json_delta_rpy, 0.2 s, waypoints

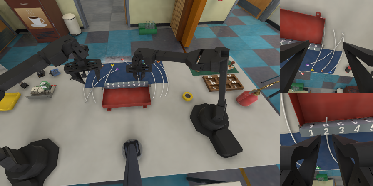R 401 -127 81, 7 -1 -100, 18 98 0, 21. L 328 137 213, -2 1 -100, 2 100 1, 66. Camera -91 -16 654, 55 -13 -83, -23 -97 0

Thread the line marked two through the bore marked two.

{"right": {"position": {"x": -21.9, "y": 4.9, "z": -11.6}, "rotation": {"roll": -1.5, "pitch": -8.7, "yaw": 0.4}}, "left": {"position": {"x": 0.0, "y": -0.1, "z": 0.2}, "rotation": {"roll": 0.1, "pitch": 0.0, "yaw": 0.0}}}
